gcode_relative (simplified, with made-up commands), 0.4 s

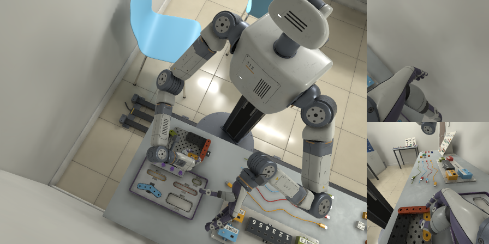R 391 18 79, -65 -9 -75, -13 99 0, 21, tips 15 22 124, 16 71 126, 6 44 74, -10 40 66, -21 39 59. L 568 214 441, 83 -53 -19, -45 -82 35, 96, tips 15 12 123, 21 -106 124, 4 -106 125, -13 -107 122, -28 -104 102. Base. Camera 695 161 1312, -28 -23 -93, -76 65 7

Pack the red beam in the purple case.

T1 G91 G1 X-46.2 Y4.7 Z-10.2 A-0.5 B0.1 C13.1 S21.0
